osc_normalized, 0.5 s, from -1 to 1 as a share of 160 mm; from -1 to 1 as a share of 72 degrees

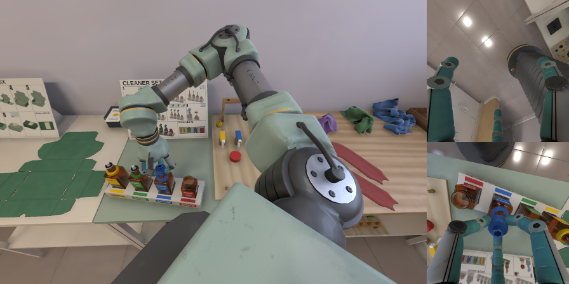R 412 -205 174, 0 0 -100, 94 34 0, 28, tips 0 -22 146, 20 11 146, -19 11 146. L 304 430 348, -1 0 -100, 50 -87 0, 142, tips 0 82 147, 71 -41 147, -71 -41 147. Base. Head -52 47. Camera 73 -61 658, 41 -54 -74, -79 -61 0

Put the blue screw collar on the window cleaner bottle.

[-0.005, 0.014, -0.005, 0.000, 0.000, 0.000, 0.82, 0.000, 0.000, 0.000, 0.000, 0.000, 0.000, 0.000, 0.000, 0.000, 0.000, 0.000, 0.000, 0.000, 0.000, 0.000, -1.00, 0.000, 0.000, 0.000, 0.000, 0.000, 0.000, 0.000, 0.000, 0.000, 0.000, 0.000, 0.000, 0.000, 0.000]
